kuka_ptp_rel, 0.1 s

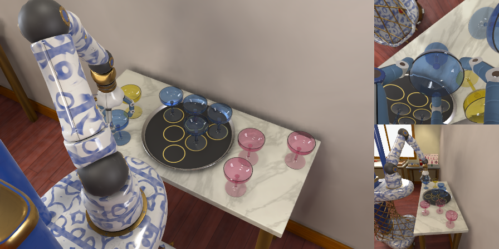R joints -61 30 -26 123 24 32 -7, 356 238 108, 0 0 -100, 91 42 0, 79, tips 0 -48 146, 42 24 146, -41 23 146. Torso joints 520. Base. Camera -230 -405 1011, 56 34 -75, 49 -87 -3

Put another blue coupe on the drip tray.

PTP_REL {A1 -0.33, A2 -0.63, A3 -0.56, A4 0.08, A5 -0.37, A6 0.56, A7 0.64}
GRIP(64.1)
